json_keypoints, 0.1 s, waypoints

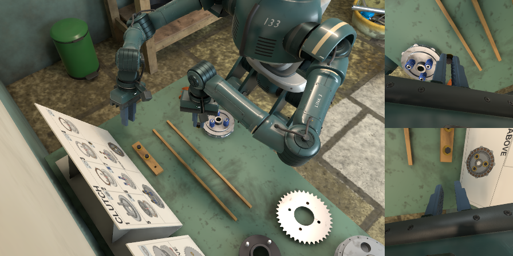R 556 -91 89, 28 14 -95, 91 28 31, 22. L 393 64 91, 2 0 -100, 66 -75 2, 11. Base. Camera 788 506 889, -37 -45 -81, -77 64 0
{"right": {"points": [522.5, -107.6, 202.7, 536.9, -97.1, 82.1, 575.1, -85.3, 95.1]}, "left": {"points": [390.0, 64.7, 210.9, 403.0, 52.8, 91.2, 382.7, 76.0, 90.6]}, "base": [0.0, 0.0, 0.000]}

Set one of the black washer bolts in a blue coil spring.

{"right": {"points": [546.2, -68.9, 195.8, 547.8, -71.9, 74.0, 580.0, -46.6, 80.9]}, "left": {"points": [353.5, 65.1, 213.8, 362.8, 59.2, 93.9, 346.0, 69.9, 93.7]}, "base": [0.1, 0.3, 0.000]}
